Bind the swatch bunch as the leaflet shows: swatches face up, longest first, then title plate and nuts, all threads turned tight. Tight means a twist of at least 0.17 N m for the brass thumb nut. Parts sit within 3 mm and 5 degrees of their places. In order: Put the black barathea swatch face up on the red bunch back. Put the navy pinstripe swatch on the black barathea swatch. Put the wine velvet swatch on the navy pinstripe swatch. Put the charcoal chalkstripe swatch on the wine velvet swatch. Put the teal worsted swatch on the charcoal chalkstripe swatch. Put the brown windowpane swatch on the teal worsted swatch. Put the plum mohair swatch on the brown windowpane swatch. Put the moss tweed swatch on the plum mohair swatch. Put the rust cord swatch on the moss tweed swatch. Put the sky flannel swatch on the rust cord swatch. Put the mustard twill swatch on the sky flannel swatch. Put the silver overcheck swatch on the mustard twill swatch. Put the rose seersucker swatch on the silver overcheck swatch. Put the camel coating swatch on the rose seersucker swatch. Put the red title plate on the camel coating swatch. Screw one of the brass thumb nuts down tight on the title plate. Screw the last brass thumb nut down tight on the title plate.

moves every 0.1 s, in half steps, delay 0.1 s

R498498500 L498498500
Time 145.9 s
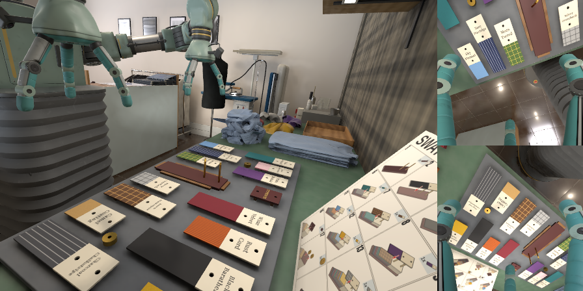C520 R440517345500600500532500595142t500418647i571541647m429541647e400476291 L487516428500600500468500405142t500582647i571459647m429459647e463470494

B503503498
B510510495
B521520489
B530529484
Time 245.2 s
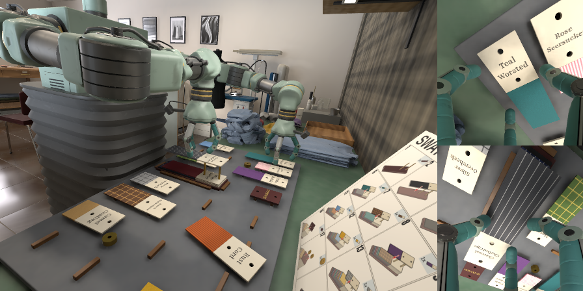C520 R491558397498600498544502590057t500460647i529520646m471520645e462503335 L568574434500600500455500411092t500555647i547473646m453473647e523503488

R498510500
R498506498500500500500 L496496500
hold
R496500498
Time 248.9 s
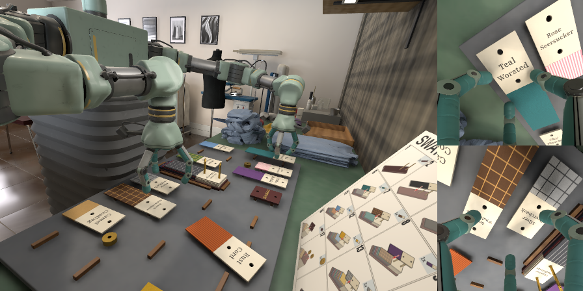C520 R471568362500600500544500590092t500446647i547527647m453527647e430508305 L566566433500600500455500410059t500540646i531481645m469481646e524498490

R476520464 L430468461
R486508482 L409476449
L397478441
L391476439
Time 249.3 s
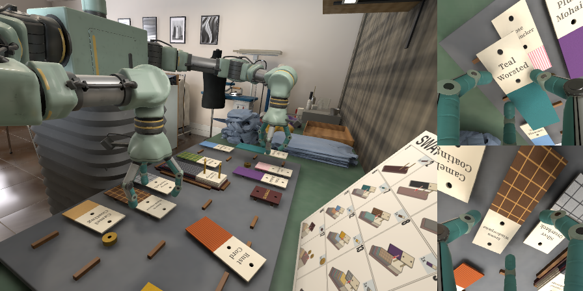C520 R467571357500600500544500590092t500446647i547527647m453527647e424509302 L552561425500600500455500410059t500540646i531481645m469481646e524496489

L389478437
L387476437
L387478437
L389478437e499510440
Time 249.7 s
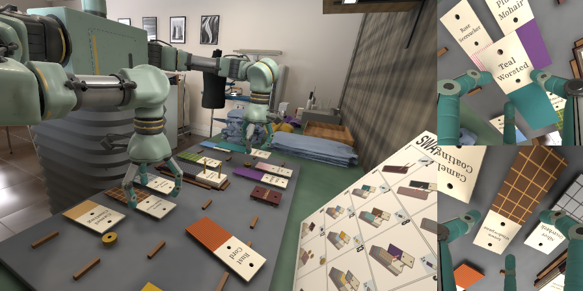C520 R467571357500600500544500590092t500446647i547527647m453527647e425509302 L532558413500600500455500410059t500540646i531481645m469481646e524495483

L389482437e497514430
L387488437e495512424
L389496439e493510422
L399498445e489514422
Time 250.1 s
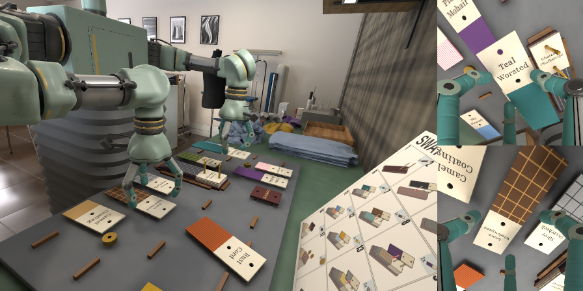C520 R467571357500600500544500590092t500446647i547527647m453527647e425509302 L512556401500600500455500411059t500540646i531481645m469481646e524497470

L413498453
L438500467
L460504480
L480504492
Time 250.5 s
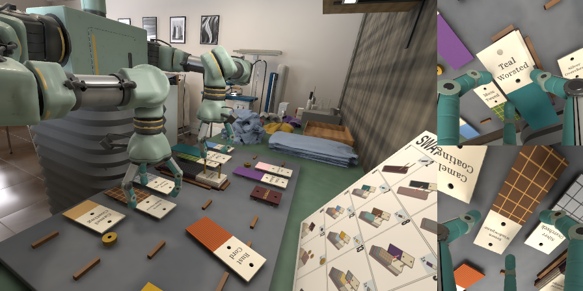C520 R467571357500600500544500590092t500446647i547527647m453527647e425509302 L500556393500600500455500411059t500540646i531481645m469481646e522499460

L492500498
R500498502
hold
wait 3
R500498504 L500498504
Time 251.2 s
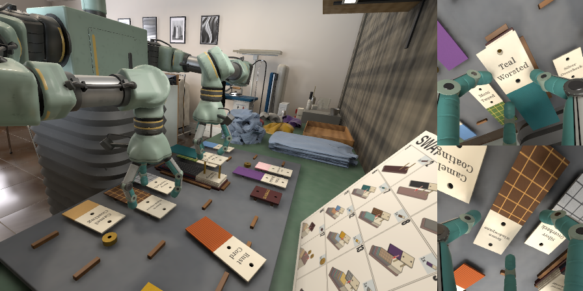C520 R467571357500600500544500590092t500446647i547527647m453527647e425509302 L499556393500600500455500411059t500540646i531481645m469481646e522499459

L502498506
R500498506
R500496504
L498498502
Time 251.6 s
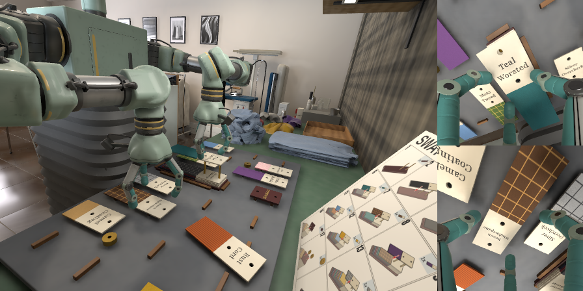C520 R468571357500600500544500590092t500446647i547527647m453527647e425509302 L499557393500600500455500411059t500540646i531481645m469481646e522499460

hold
hold
R500508500
R500518500 L498500502
R500524500 L498504502
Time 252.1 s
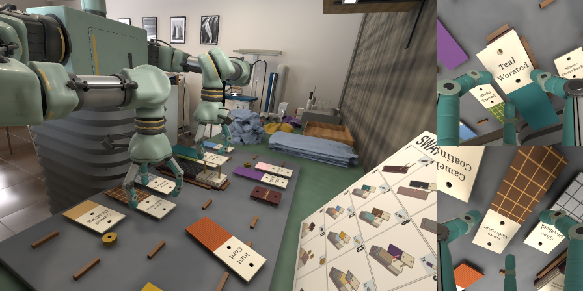C520 R468572357500600500544500590092t500446647i547527647m453527647e425510302 L499557393500600500455500411059t500540646i531481645m469481646e522500460

R500520502 L498508502
R500512502 L498512502
L498514502
R498500502 L500512502
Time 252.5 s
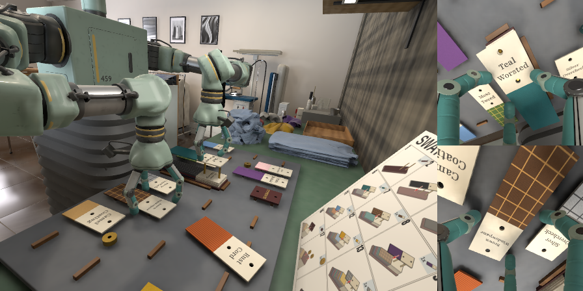C520 R468576357500600500544500590092t500446647i547527647m453527647e425512303 L499559393500600500455500410059t500540646i531481645m469481646e522501460

R498498502 L500506502
L500502502
L498500502
L498500502
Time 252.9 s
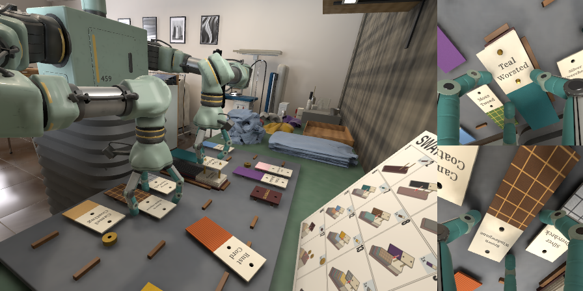C520 R468576357500600500544500590092t500446647i547527647m453527647e425512303 L499560393500600500455500411059t500540646i531481645m469481646e522502460

L498500500
L498500502
L498502504
L498508504
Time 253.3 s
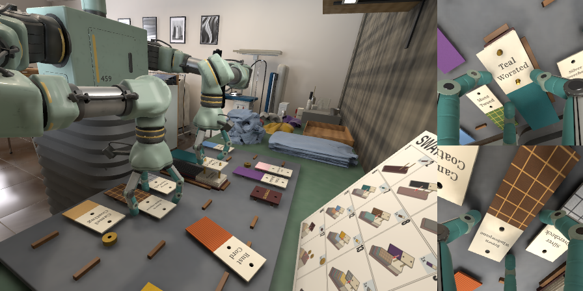C520 R468576357500600500544500590092t500446647i547527647m453527647e425512303 L499561393500600500455500411059t500540646i531481645m469481646e522502460

L500518502
L500530502
L498540502
L498538502
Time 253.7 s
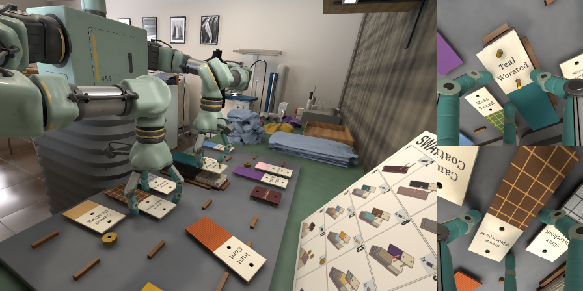C520 R468576357500600500544500590092t500446647i547527647m453527647e425512303 L499565393500600500455500411059t500540646i531481645m469481646e521505460

L498528502
L498516502
L498506502
hold
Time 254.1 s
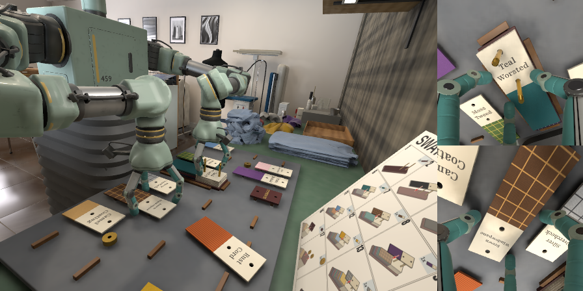C520 R468576357500600500544500590092t500446647i547527647m453527647e425512303 L499570393500600500455500411059t500540646i531481645m469481646e521508460

hold
Rt500509500i493496500m507496500 Lt500498500i501501500m499501500
R500500502t500512500i490494500m510494500 L500496502t500505501i507497501m493498501
Rt500512500i490494500m510494500 L500494502t500511501i514494501m486494501
R498498502t500499500m510494500 L498490502t500514501i515492501m485492501
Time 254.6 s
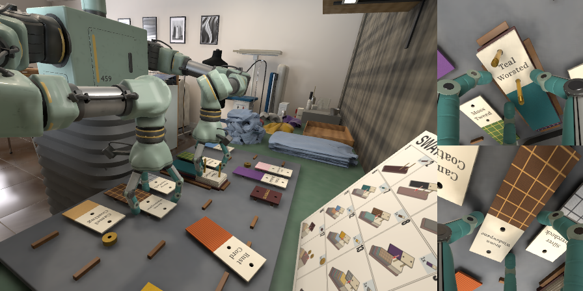C520 R468576357500600500544500590078t500453647i541524647m459524647e425512303 L499570393500600500455500411064t500542646i534480646m466480646e521508460

R498494502t500502499i498498499m502498499 L498478502t500512500
R498492502t500506499i496496499m503496499 L498462502t500505500i505497500
R498484502t500508499i498497499m499498499 L500438502
R500476502t500508500i497496500m501497500 L506424502
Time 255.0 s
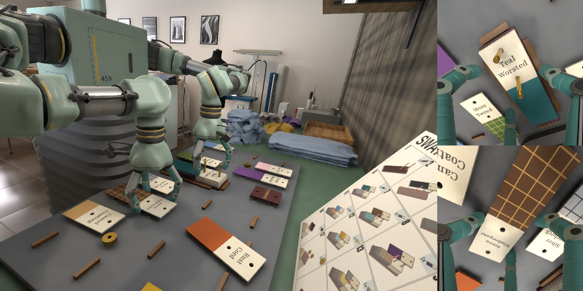C520 R468575357500600500544500590074t500453647i538523646m463523646e425512303 L499566393500600500455500411092t500555647i546473647m453473647e522504460

R504460508i498495500m501496500 L530434504
R510446516 L558456507e506474518
R528442534 L592480513e506486526
R545448553 L614494515
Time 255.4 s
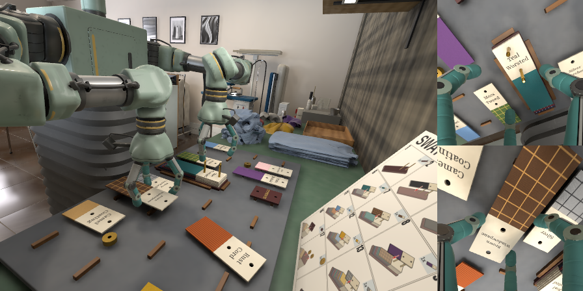C520 R469568358500600500545500590074t500453647i538523647m463523646e428507304 L506555394500600500455500411092t500554647i547473647m453473647e523498463

R561450569i499494499 L626502514
R567450579 L628510514
R571454583 L620528513
R573464585 L610548513
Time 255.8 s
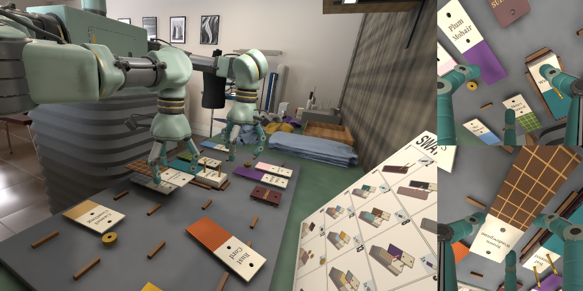C520 R480560371500600500544500590074t500453647i538523646m463523646e444503314 L529557396499600500455500410092t500554647i547473647m453473647e524496466

R575476587t500507499m500495500 L596562511
R573488585 L580562509
R563496573 L558550507
R551502559 L536532504
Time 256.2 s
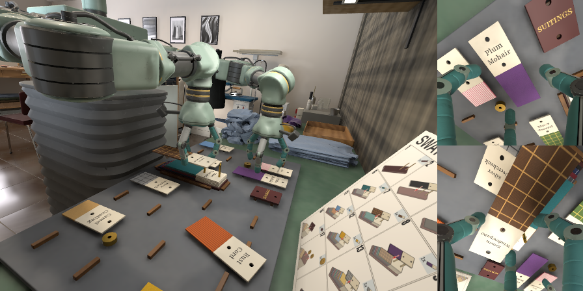C520 R494556386499600500544501590074t500453647i538523646m463522647e458501329 L546568398499600500455500410092t500554647i547473647m453473647e523501464

R532510538 L516516502
R514516520 L504504500
R502514506
hold
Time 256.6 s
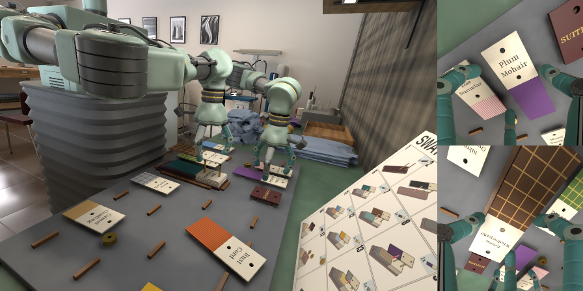C520 R500558393499600500544501590074t500452647i538523646m463522647e462502334 L550571399499600500455500411092t500554647i547473647m453473647e522502463

R498500500
hold
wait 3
R496496498 L496496500
hold
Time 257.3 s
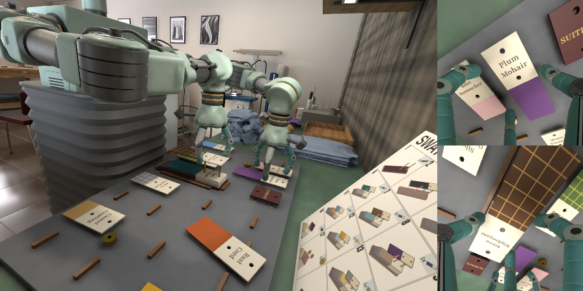C520 R500559393500600500544500590074t500452647i538523646m463522647e462503334 L550571398500600500455500411092t500554647i547473647m453473647e522502463

L496496500
hold
hold
R498498498 L496508500
R496500498500498500500 L494518500
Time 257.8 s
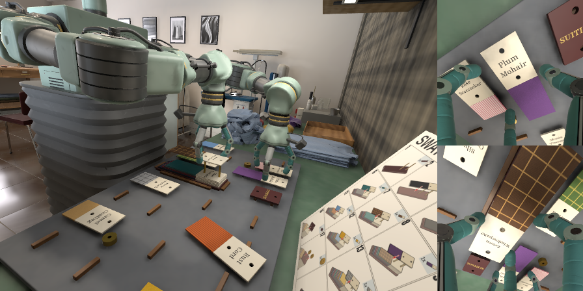C520 R500559393500600500544500590074t500452647i538523646m463522647e462503334 L550571398500600500455500410092t500554647i547473647m453473647e522502463

R496502498 L494526500
R496506500 L496522500
R498510500 L496514502
R498514500
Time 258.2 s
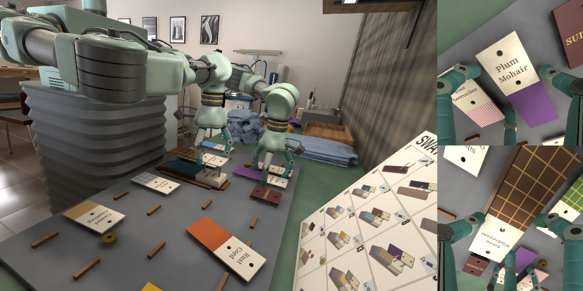C520 R499560393500600500544500590074t500452647i538523646m463522647e461503334 L549576398499600500455500410092t500554647i547473647m453473647e522505463

R498512500
R498508502
R498502500
R496500500
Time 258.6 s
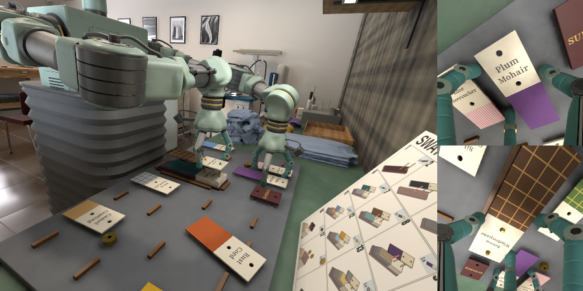C520 R500562393500600500544500590074t500452647i538523646m463522647e461505334 L549576399500600500455500411092t500554647i547473647m453473647e522505463

hold
R498500500
R498500500
R498502502
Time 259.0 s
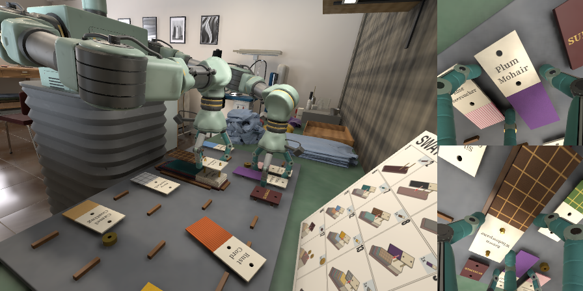C520 R500563393500600500544500590074t500452647i538523646m463522647e461505334 L549576399500600500455500411092t500554647i547473647m453473647e522505463

R496506502
R498516500
R498528498
R498536498
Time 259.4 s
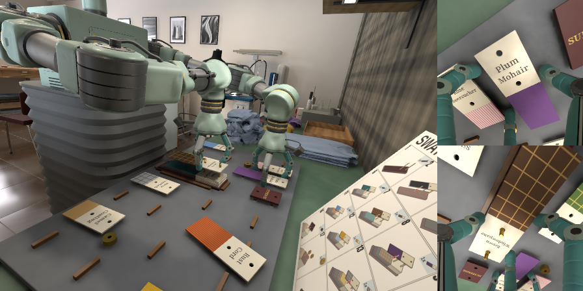C520 R500566393500600500544500590074t500452647i538523646m463522647e461507334 L549576399500600500455500410092t500554647i547473647m453473647e522505463

R498534500
R498526500
hold
R496504500
